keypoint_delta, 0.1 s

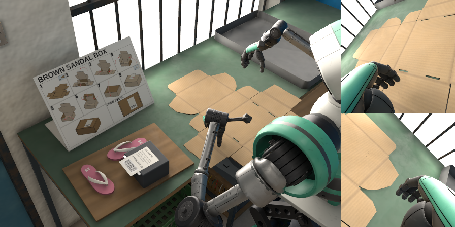R 370 948 1302, 13 98 -12, -74 18 65, 70, tips 15 5 125, 21 89 125, 4 89 125, -12 90 122, -28 91 108. L 186 997 934, 9 100 0, -3 0 -100, 69, tips 15 -5 124, 21 -89 125, 4 -89 125, -12 -90 122, -27 -91 108. Base. Camera 1867, 0 69 73, 100 -1 0

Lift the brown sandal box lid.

R455501523493503503502498501t500500500i500500500m500500500r500500500l500500500 L533499497498504521523490508t500500500i500501500m500500500r500501500l500500500 B500500500
